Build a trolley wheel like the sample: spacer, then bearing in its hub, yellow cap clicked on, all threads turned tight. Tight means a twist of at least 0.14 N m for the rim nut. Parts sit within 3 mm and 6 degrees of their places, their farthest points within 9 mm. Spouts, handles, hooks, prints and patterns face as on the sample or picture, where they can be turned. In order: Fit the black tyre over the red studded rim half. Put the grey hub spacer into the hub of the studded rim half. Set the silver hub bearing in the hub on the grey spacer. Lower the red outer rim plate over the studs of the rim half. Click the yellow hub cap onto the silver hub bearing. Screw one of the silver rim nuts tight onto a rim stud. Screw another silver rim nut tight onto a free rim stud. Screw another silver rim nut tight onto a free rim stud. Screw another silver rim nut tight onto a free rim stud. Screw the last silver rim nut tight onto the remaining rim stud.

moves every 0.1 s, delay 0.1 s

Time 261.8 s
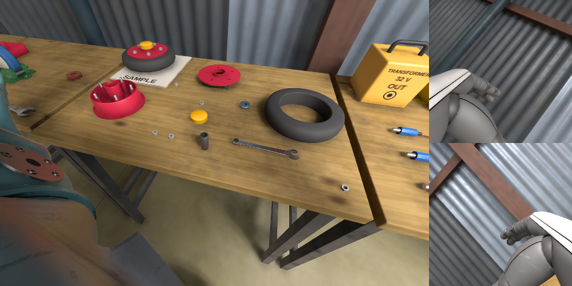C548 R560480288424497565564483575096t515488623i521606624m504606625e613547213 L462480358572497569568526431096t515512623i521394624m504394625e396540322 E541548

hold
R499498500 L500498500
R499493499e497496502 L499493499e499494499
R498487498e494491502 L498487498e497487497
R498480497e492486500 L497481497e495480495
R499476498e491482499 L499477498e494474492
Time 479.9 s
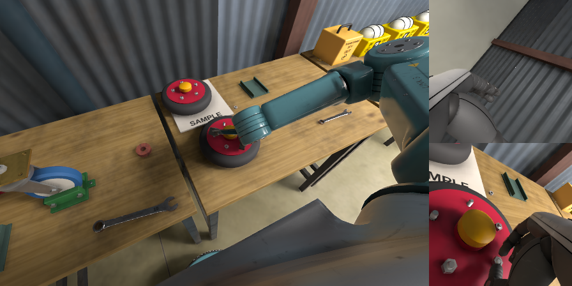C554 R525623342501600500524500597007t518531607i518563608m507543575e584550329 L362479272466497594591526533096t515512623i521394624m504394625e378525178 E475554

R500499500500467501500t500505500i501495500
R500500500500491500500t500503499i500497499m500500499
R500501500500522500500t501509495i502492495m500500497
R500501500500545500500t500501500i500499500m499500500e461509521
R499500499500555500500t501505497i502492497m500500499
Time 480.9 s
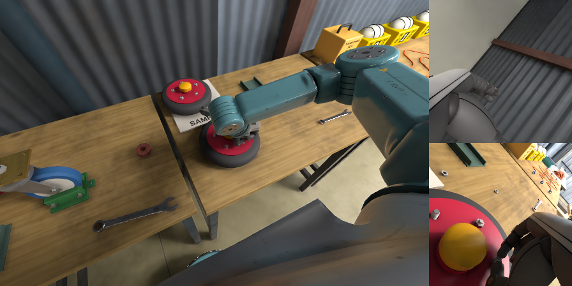C554 R525623342500600500585500553001t518535606i518558608m506543570e573555332 L362479272466498594591526533096t515512623i521394624m504394625e378525178 E475554

R501500500501479500500t500498500i501502500
R500500501500456500500t499497500i500503500e524484497
R500500501500445500500
R500500501500443500500t500499500i500502500
R501500501500443501500i499501500m500500501e549484480
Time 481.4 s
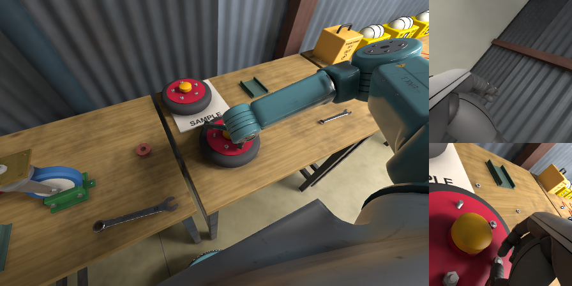C554 R525623342500600500543500590005t517532606i519561608m506543573e579552331 L362479272466497594591526533096t515512623i521394624m504394625e378525178 E475554

R500499501500448501500t501503500i500496500
R500499500500467500500t501503499i500497499
R500500500500492500500t501510495i501490495m500500498
R500501500500522501500t500502500i500499499m500500501
R500501500500545501500t501507497i502491496m500500499e461510520
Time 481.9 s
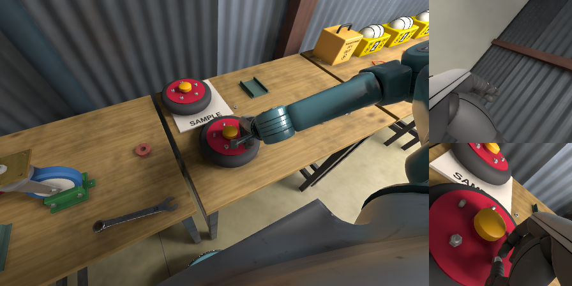C554 R525623342500600500490500600001t518535606i518559608m506543573e596547323 L362479272466497594591526533096t515512623i521394624m504394625e378525178 E475554

R500500500500555500500t502515492i503484491m500500497
R500500499500558499500t503520487i504480487
R499501498500558499500t503520487m500500497e459517512
R499501498500553499500t502515492i501486492
R499500499500534500500t501504498i501495498m500500501
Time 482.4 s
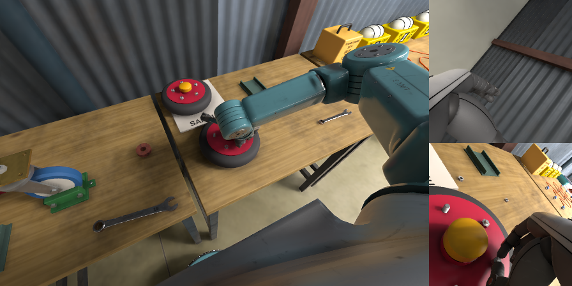C554 R525623342500600500576500565001t517535607i519558608m507543570e576554331 L362480272466497594591526533096t515512623i521394624m504394625e378525178 E475554

R500501499500510500500t500499500i500501500
R500501501500479500500t500498500
R500501501500456500500t500497500i499503499m500500501e523487496
R500500501500446500500t500497501
R501500501500444500500t500499500i499503500m500500501e541483487
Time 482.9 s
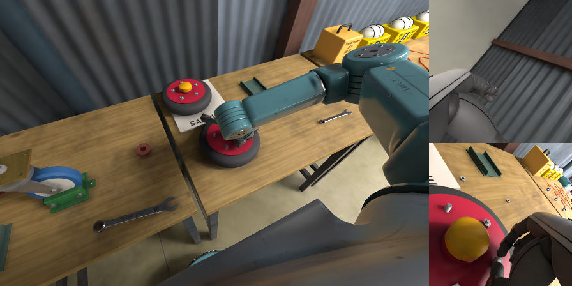C554 R525623342500600500560500580003t517533607i520560608m506543571e576554331 L362479272466497594591526533096t515512623i521394624m504394625e378525178 E475554

R501500501500443500500t500499500m500500502
R500499501500448501500t501504499i499497500m500500503e546484478
R500499500500467501500t501503498i500497499m500500502
R500499500500491500500t502511495i501490495m500500499
R500501500500522500500t500500499i500499500m500501500
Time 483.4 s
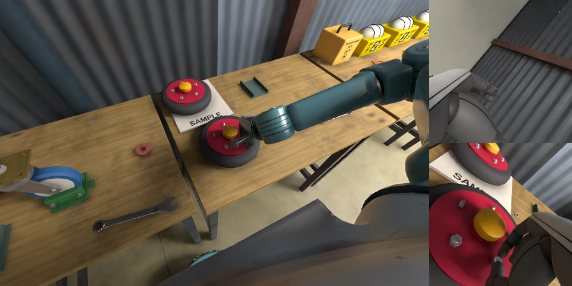C554 R525623342500600500485500599001t518535606i519559607m506543574e596546323 L362479272466497594591526533096t515512623i521394624m504394625e378525178 E475554

R500501500500545500500t501506497i501492496m500500499
R500500499500555500500t501511494i502488494m500500497e453514521
R500500499500558500500t502515492i503486492
R500500499500558499500t501511495i502491496m500500497
R500500498500553499500t499493503i498509503m500500502e467515507
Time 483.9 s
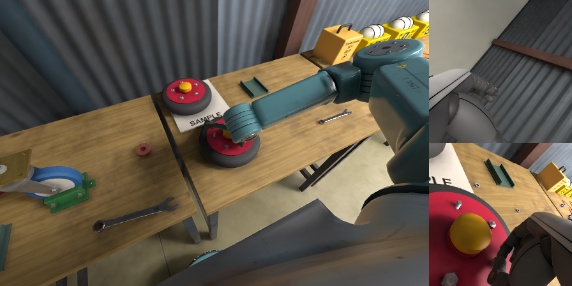C554 R525623342499600500562501579000t518541604i520552605m507543570e580552330 L362479272466497594591526533096t515512623i521394624m504394625e378525178 E475554

R499500498500534499500t499491503i498510503m500499503
R499500500500509499500
R501501501500478500500t500493502m500500502
R501500501500460500500i500502501
R500499500500470500500
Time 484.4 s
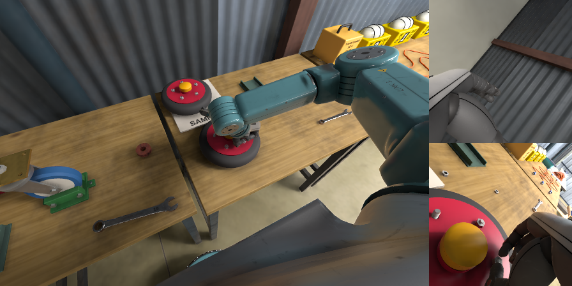C554 R525623342500600500576500566005t518532607i518562608m507543573e573555332 L362479272466497594591526533096t515512623i521394624m504394625e378525178 E475554

R500500499500488500500
hold
R500500500
hold
R500500501500486500500e509493498
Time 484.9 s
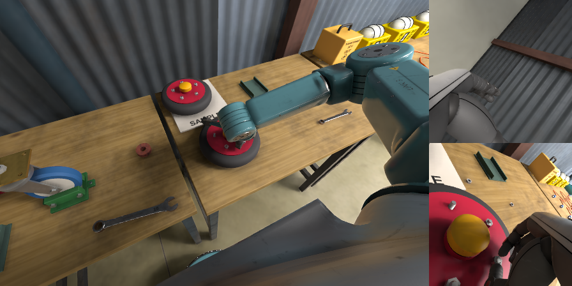C554 R525623342500600500562500578006t518531607i518562608m507543574e577554331 L362479272466497594591526533096t515512623i521394624m504394625e378525178 E475554

R500500502500464500500
R501500501500449500500
R500500501500444501500e547483479
R500500500500457501500
R500499500500479501500
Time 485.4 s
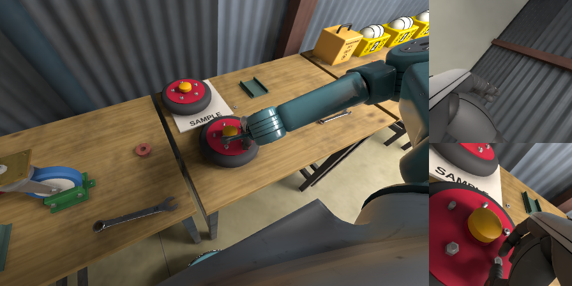C554 R525623343500600500496500600006t518531607i518562608m507543574e591548326 L362479272466497594591526533096t515512623i521394624m504394625e378525178 E475554

R499500500500494500500
hold
R500500500
Rt500504500i500496500
R500499499500499500500t500503499i500497499
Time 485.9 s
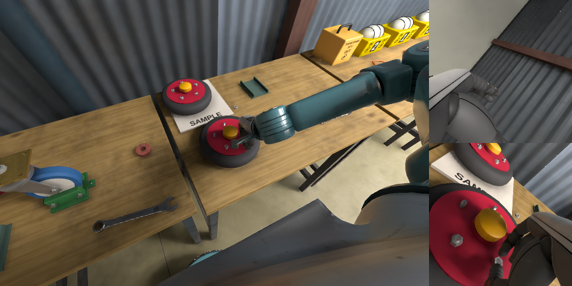C554 R525623342500600500485500599006t518531607i518562608m507543574e596546323 L362479272466497594591526533096t515512623i521394624m504394625e378525178 E475554

R500500499500504500500t501510495i502491495m500500498
R500500499500524500500t499503500i500498500m500501501
R500500499500544500500t500505497i501492496m500500499
R500500498500555500500t500506497i501491496m500500498e453514521
R500500498500557500500t501504497i501494497m500500497
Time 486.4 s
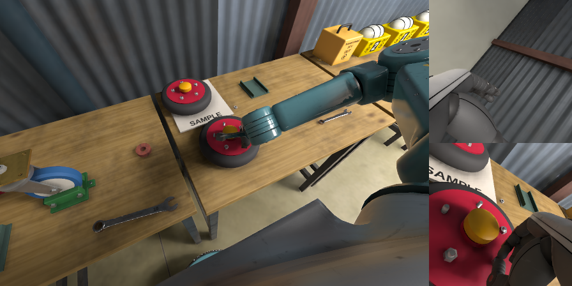C554 R525623342500600500525500597000t518539604i519554606m507543573e589549327 L362479272466497594591526533096t515512623i521394624m504394625e378525178 E475554

R500499499501558499500t501504499i501496499m500500497
R499500499500553499500t500493503i499509503m499500502e467514507
R499500499500533499500t499491503i498510503
R499500500500508500500m500500504
R501500500500478500500i499505501
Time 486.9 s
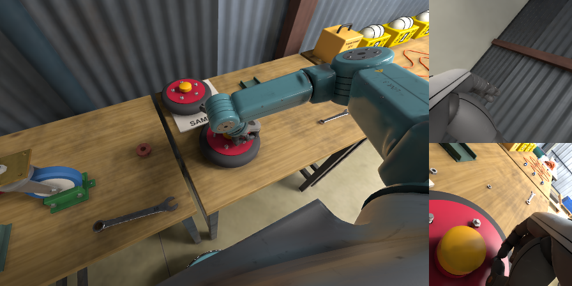C554 R525623341500600500587500549002t518534606i519559607m506543573e571556332 L362479272466497594591526533096t515512623i521394624m504394625e378525178 E475554

R501500501500456500500
R500500501500445500500e535484492
R500500501500443500500
R500500501500443501500e548483481
R500500501500448501500t500503500i500497500
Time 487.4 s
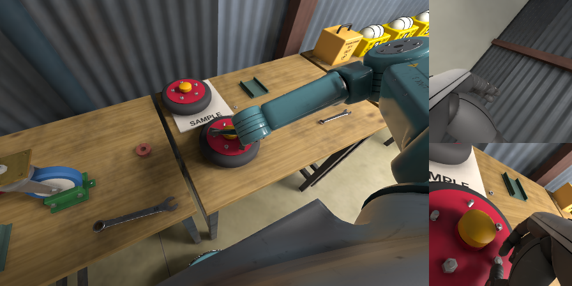C554 R525623342500600500524500597006t517532606i518563608m507543574e584551329 L362480272466497594591526533096t515512623i521394624m504394625e378525178 E475554

R500499500500467501500t500505500i500495500
R500499500500491500500
R500500500500521500500t501502499i501498499m500500499
R500501499500544500500t502508495i502492495m500500497e460509521
R500501499500556500500t502516490i503485490
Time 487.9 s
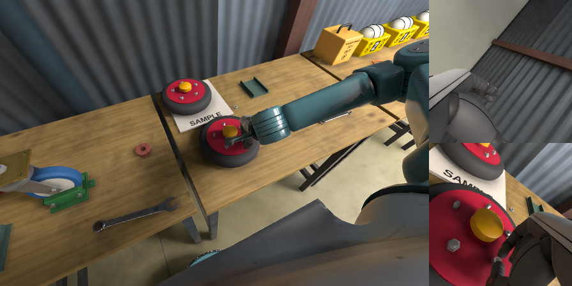C554 R525623342500600500505500600001t517536606i518560608m507543574e594548324 L362479272466497594591526533096t515512623i521394624m504394625e378525178 E475554

R500500499500558500500t503519487i504481487m500500497
R499500499501558500500m500500497e459518511
R499500499501553499500t501515491i502485491m500500498
R500500499500534499500t500505498i501496498m500500501
R500501499499509500500t499491503i499510504
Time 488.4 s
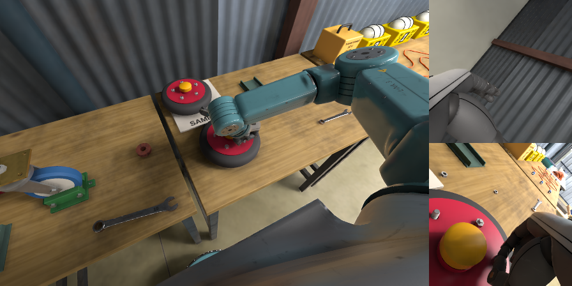C554 R525623341500600500585500553000t519541603i520552604m507543570e573555332 L362479272466497594591526533096t515512623i521394624m504394625e378525178 E475554

R501500500500479500500t499491504m500500502
R501500501500456500500t499492503m500500502e523485496
R501500501500445500500t500496501i499503501m500500503
R500500501500443500500
R500500501500443500500e547483482
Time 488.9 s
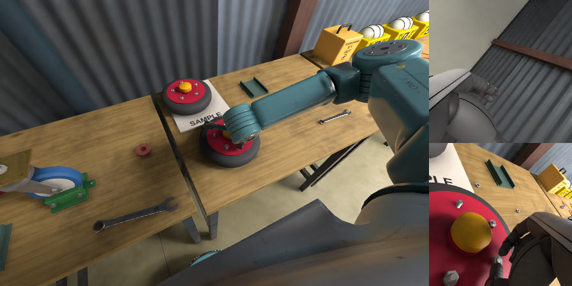C554 R525623342500600500543500590006t518532606i518562607m507543573e580552330 L362480272466497594591526533096t515512623i521394624m504394625e378525178 E475554

R499500501500448501500t500503500i500497500
R499499500500467501500t499505500i500495500
R500499500500491500500t500504500
R500500500500522500500t500501499i500498499m500500499
R500501499500545500500t501507495i502492494m500500497e461509521
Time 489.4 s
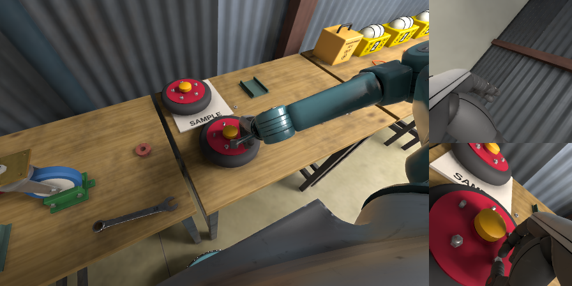C554 R525623342500600500490500599001t517536606i518560609m507543574e596547323 L362479272466497594591526533096t515512623i521394624m504394625e378525178 E475554

R500501498500555500500t502515490i503485489
R500500498500557500500t503519488i504481487m500500497
R500500498500558500500t502515492i502486492m500500497e460519510
R500500499500553499500t502513493i501488494
R499500499500534499500t501507497i500494498m499500500
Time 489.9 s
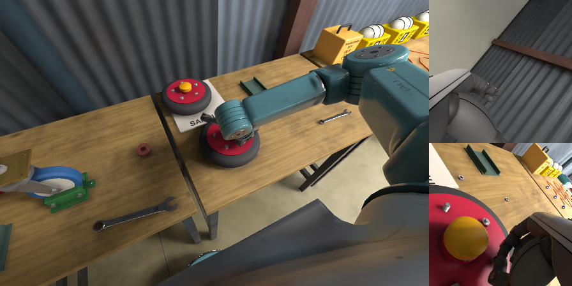C554 R525623342499600500576501565000t518542603i520553604m507543570e576554331 L362479272466497594591526533096t515512623i521394624m504394625e378525178 E475554

R500500499500509499500t500497501i499503501m500500503
R500500500500478500500t500490504i498509503m500500505e509491500
R501500501500455500500t500489504m500500503
R501500501500445500500i499507502m500500502
R501501501500443500500t500495501i500504501e542483487
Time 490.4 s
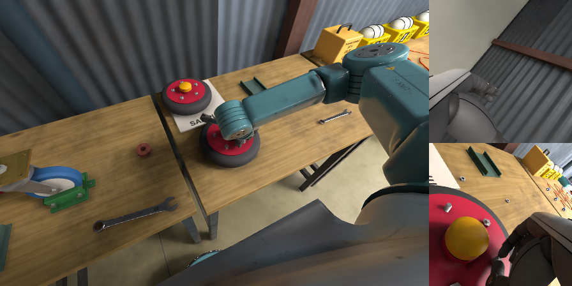C554 R525623342500600500560500580003t518534607i518560607m506543573e576554331 L362479272466497594591526533096t515512623i521394624m504394625e378525178 E475554

R500500501500443501500
R499499501500448501500t500504499i500497500
R500499500500467500500t500505499i500495500
R500500500500491500500t500505500
R500501500500522501500t500501499i500498499e481503511
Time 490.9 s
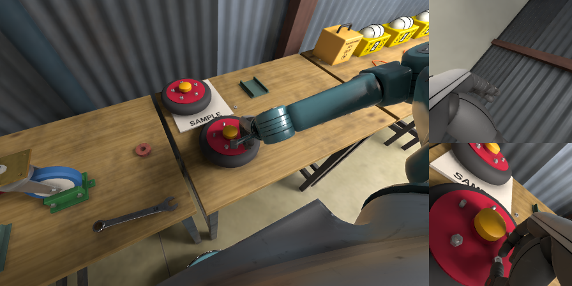C554 R525623342501600500485500599002t518535606i518560608m507543574e596547323 L362479272466497594591526533096t515512623i521394624m504394625e378525178 E475554

R500501499500545501500t501507496i502492495m500500498
R500500499500556500500t502515490i503485490m500500497
R499500498500558499500t503520487i504481487m500500497e453516517
R499500498500558499500m500500497
R499500499501553499500t501515491i501484491
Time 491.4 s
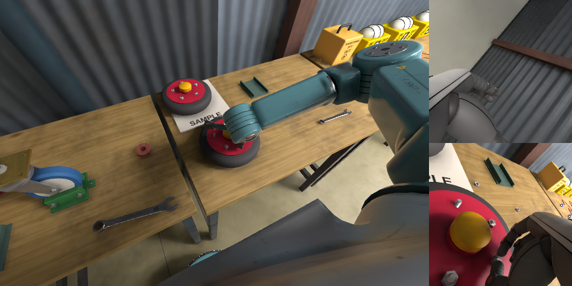C554 R525623342500600500561500579001t518536606i520560608m507543571e580553330 L362479272466497594591526533096t515512623i521394624m504394625e378525178 E475554

R499499499501534500500t500504498i501495498m500500501
R500499500500509500500t499499500i501501500
R500500501500479500500t499498500i501502500e509491500
R500500501500456500500i500502500
R500500501500445500500t499498500m500500501
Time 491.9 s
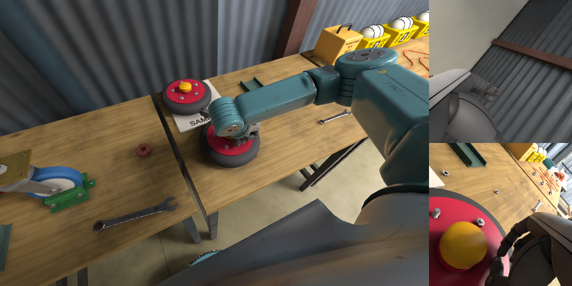C554 R525623342500600500575500566002t519535606i520561608m507543571e573556332 L362480272466497594591526533096t515512623i521394624m504394625e378525178 E475554

R501500501500444500500t499498500i498501500m500500502e542481488
R500500501500444500500
R499499501500448500500t500503500i499496499m500500502
R500499500500466501500t500503499i500496498
R501500500500491501500t501510495i501490495m500500498
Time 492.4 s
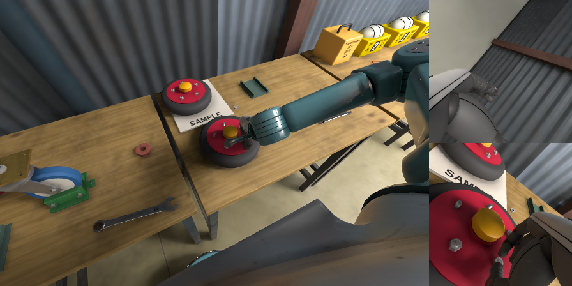C554 R525623342501600500489500599003t518534606i518560608m507543574e593548325 L362479272466497594591526533096t515512623i521394624m504394625e378525178 E475554

R501501500499522500500t500500499i500499500m500501500e481503511
R500501500499545500500t500500499i500499500m500500499
R499500499500556500500t499496503i499503503m500500502
R500501498501558499500t500502500i500497500m499500500e453517517
R500501498500558499500t501510495i502490495m500500498
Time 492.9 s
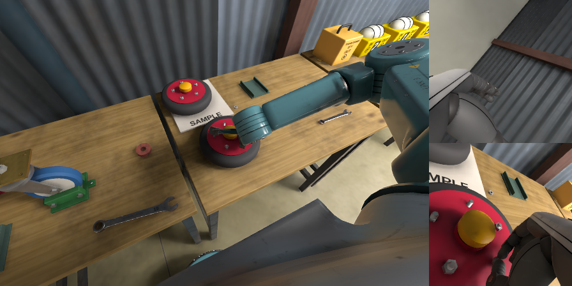C554 R525623342499600500544501590000t518536605i519556606m507543573e585551329 L362479272466497594591526533096t515512623i521394624m504394625e378525178 E475554

R500501498500553499500t502513493i503488494
R500500498500534499500t501506496i501495497
R500500499500509499500t500497502i499505502m500500502
R500500501500478500500t499492503i498510503e509491500
R501500502500455500500t499491503i498510503
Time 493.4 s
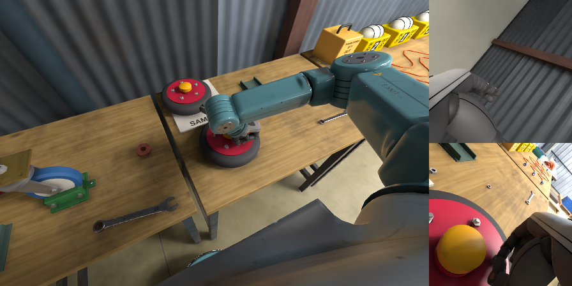C554 R525623341500600500585500553000t518540604i519553605m507543572e571558332 L362480272466497594591526533096t515512623i521394624m504394625e378525178 E475554

R501500501500445500500i499509503m500500501e535481493
R500501501500443500500i499505502
R499500501500443501500t500499500i500501500
R500500501500448500500e546485478
R500499500500468500500
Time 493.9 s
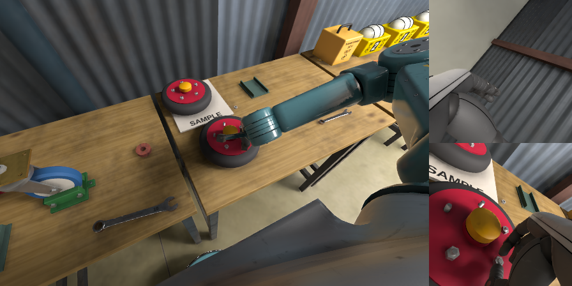C554 R525623342500600500504500600007t517532606i518563608m507543574e589549327 L362479272466497594591526533096t515512623i521394624m504394625e378525178 E475554

hold
hold
hold
R501500501500500501500
R501500501500499500500t500505500i500495500
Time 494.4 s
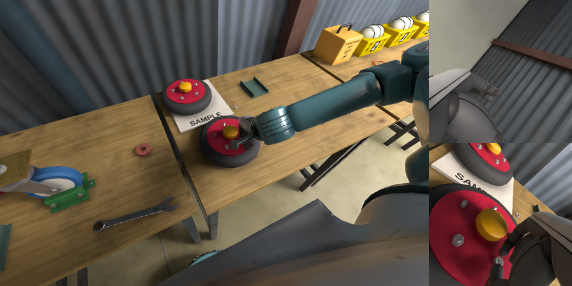C554 R525623342500600500485500599006t517532606i518563607m507543574e596547323 L362479272466497594591526533096t515512623i521394624m504394625e378525178 E475554

R500500501500502500500
R500500500500522500500
R500500499500543500500t501503498i501497498m500500499
R500500498500554500500t502511493i502489493m500500497e453514521
R500500498500557500500t503519487i504482487
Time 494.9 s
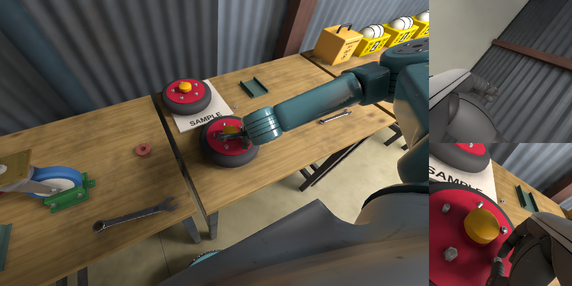C554 R525623342500600500524500597001t517535606i518559608m507543573e589549326 L362479272466497594591526533096t515512623i521394624m504394625e378525178 E475554

R499499499500558499500t502520487i504481487m500500497
R499499499500554499500t501515491i503485491e465516507
R499499499501536499500t500505497i501495497m500500501
R500499500501512500500t499499500i499500500
R500500501500482500500t499498500i499502500
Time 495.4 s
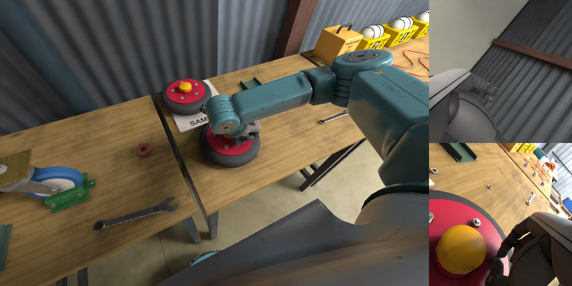C554 R525623341500600500587500549000t519536606i519559608m507543571e571557332 L362480272466497594591526533096t515512623i521394624m504394625e378525178 E475554

R500500501500458500500t500497500e523486497
R501500501500446500500
R500500501500443500500t500498500i500502500m500500501
R500500501500443500500m500500502e548484482
R500500500500446500500t499503500i500497500m499500502
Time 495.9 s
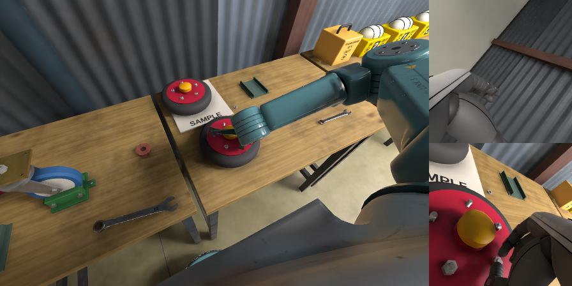C554 R525624342500600500526500596005t518533606i518562608m507543572e583552329 L362480272466497594591526533096t515512623i521394624m504394625e378525178 E475554

R500499500500465501500t499503499i500496499
R500499500500488501500t501510496i502490495m500500498
R500500500499519500500t500501500i500499499m500501501e483502510
R500501500499543500500t501506497i501493496m500501499
R500501500500555500500t501511494i502489494m500500497e452514522
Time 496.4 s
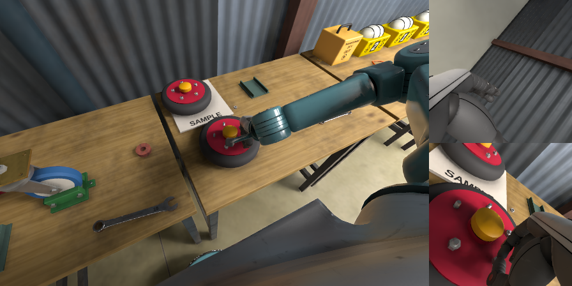C554 R525623342500600500504500600000t518539605i519556606m506543573e594548324 L362479272466497594591526533096t515512623i521394624m504394625e378525178 E475554

R500501499500558500500t500496502i500502502m500500501
R500500499500558499500t500498501i500501502m500500501
R500499498500555499500t499493503i498507503e465516507
R500500498500536499500t499491503i498509502m500500502
R500500499500512499500t499490503i498510502m500500501
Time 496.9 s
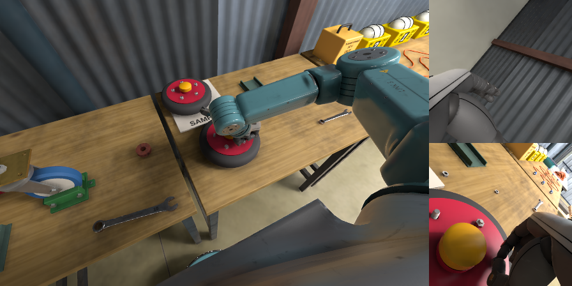C554 R525623342499600500585501553000t518537605i519556607m506544573e574556332 L362479272466497594591526533096t515512623i521394624m504394625e378525178 E475554

R500501500500482499500t500495501i499505501m500500501
R500500501500458500500t500499500i500501500
R501500501500445500500i500499500e534484492
R501500501500443500500
R500500501500443501500i500499500e546481482
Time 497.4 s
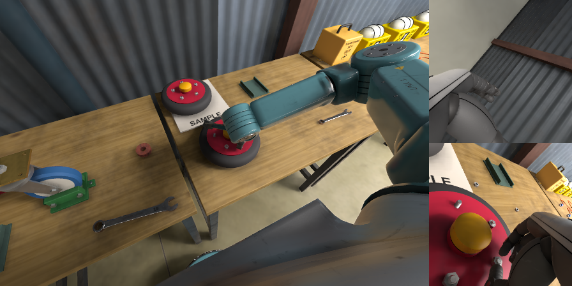C554 R525623342500600500545500589007t517531607i518563608m506544574e579553330 L362479272466497594591526533096t515512623i521394624m504394625e378525178 E475554

R499500501500447501500t500503500i500497500
R500499500500465500500t500505500i500495500
R500499500500488500500
R500500500500519501500i500496500
R500501500500543501500i500499499e463510519
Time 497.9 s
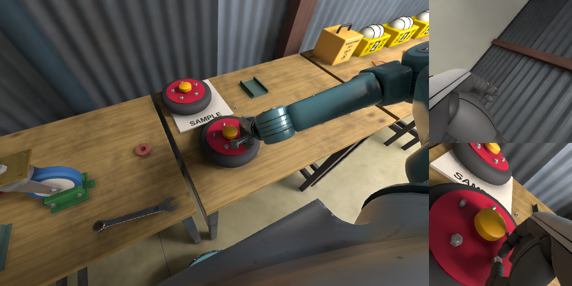C554 R525623342500600500489500599001t517535607i518559608m506544574e596547323 L362479272466497594591526533096t515512623i521394624m504394625e378525178 E475554

R500501499500555500500t501501498i501495497
R500500498500558499500t502509493i503487492m500500497
R500500498500558499500t503517488i504481488e458518512
R499500498500554499500t502515491i503485491m500500498
R498499498500536500500t500506497i499495497m500500501
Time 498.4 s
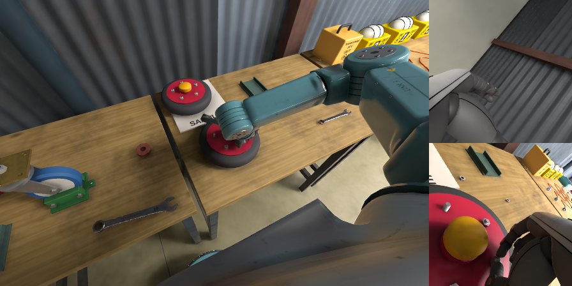C554 R525623342500600500575500567002t518534607i520558608m506544572e576554331 L362479272466497594591526533096t515512623i521394624m504394625e378525178 E475554

R499499499500513500500t499500500i500501500m500500502
R500500500500482500500t499498500i500502500m500500502
R500500501500458500500t499497501i500503500e521485497
R500500501500446500500t499498500i499503500m500500501
R500499501500443500500t500499500
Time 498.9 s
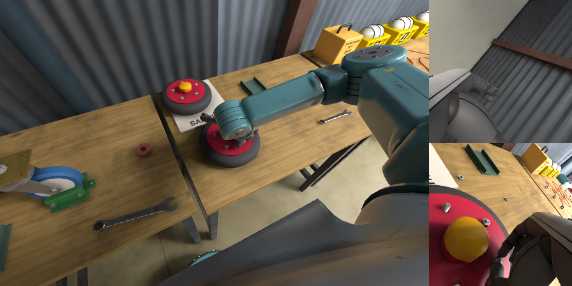C554 R525623342500600500562500578004t518533607i518561608m506543574e576555331 L362479272466497594591526533096t515512623i521394624m504394625e378525178 E475554

R500500501500443500500t500499500e548484482
R500500501500447501500t500503500i500497500
R500500500500465501500t500503499i500497499
R501500500500488500500t501510495i502491495m500500498
R500500500500519500500t500502500i500497500m500500501e483502510
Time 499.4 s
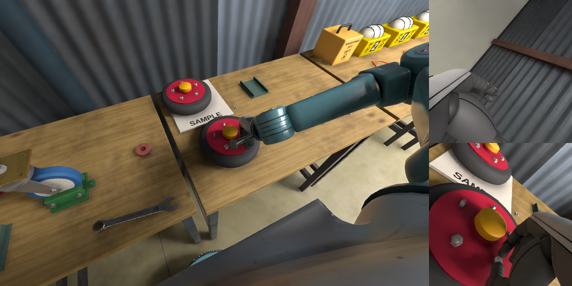C554 R525623342500600500486500599002t517535606i518560608m506543574e596548323 L362479272466497594591526533096t515512623i521394624m504394625e378525178 E475554

R500500500500543500500t501505497i502492496m500500499
R500500499500555500500t501502499i501495498m500500498e453513522
R500501499500558500500t501503498m500500497
R500500498500558500500t500503499i500495498m500500497
R500500498500555499500t500501500i500498500m500500498e466516507
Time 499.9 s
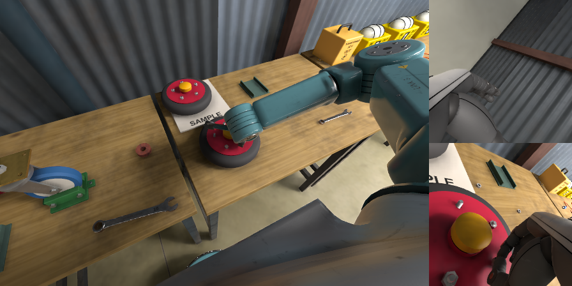C554 R525623342499600500560501580000t519541603i520553605m506543571e580552330 L362479272466497594591526533096t515512623i521394624m504394625e378525178 E475554

R499500498500536499500t500499501i500501501m500500499
R499500499500512499500t500495502i499506502m500500502
R500500500500481500500t499491503i498509502m500499503
R501501501500457500500t499491503i498509502
R501501501500445500500t500495501i499507502m500500502e534484492
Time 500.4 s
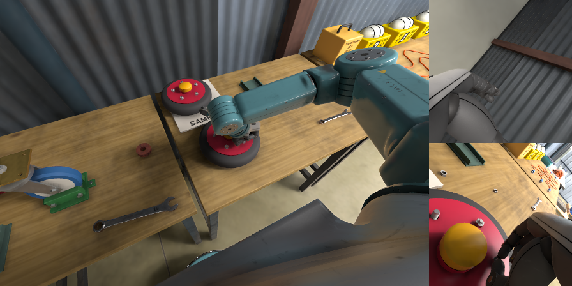C554 R525623342500600500577501564001t518535606i518559607m507543572e573556332 L362479272466497594591526533096t515512623i521394624m504394625e378525178 E475554

R501500501500443500500t500498500i500503501
R500499501500443500500i500500501m500501501
R500500501500447500500t500503500i500497500e545484479
R500500501500465501500t500505500i500495500
R500499500500488501500i501495500
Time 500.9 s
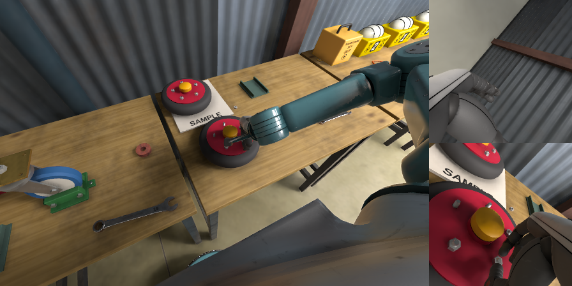C554 R525623342501600500491500600005t518533606i518562608m507543574e593548325 L362479272466497594591526533096t515512623i521394624m504394625e378525178 E475554

R500500500500519501500
R500500500500543500500t500499499i500498498
R500501499500555500500t501508495i502490494m500500498e452514522
R499500498500558499500t502516490i503484489m500500497
R499500498500558499500t503519487i504481487m500500497
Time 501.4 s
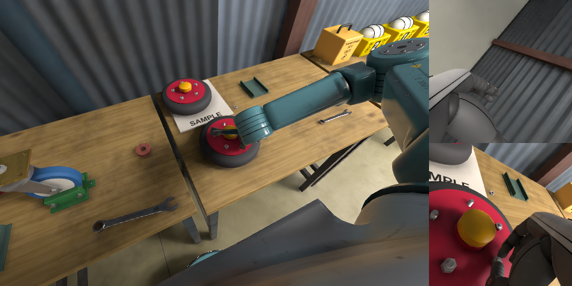C554 R525623342499600500543501591002t518535606i519559608m507543573e585551328 L362479272466497594591526533096t515512623i521394624m504394625e378525178 E475554

R499500498500554499500t502515491i502485491e466518506
R499500499501536499500t500505497i501495497m500500501
R499500500501513500500t498499500i500501500m500500502
R499500501500482500500t498498500i499502500
R500500501500458500500t499496501i499503500e522486497
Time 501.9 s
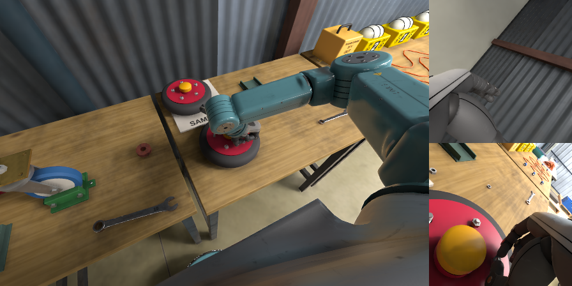C554 R525624342500600500585500552001t518535606i519559608m507543572e571557332 L362480272466497594591526533096t515512623i521394624m504394625e378525178 E475554

R501499501500446500500t500497501
R501499501500444500500m500500501
R500500501500443500500i499501500e547484482
R500500501500447500500m500500501
R500500500500466501500
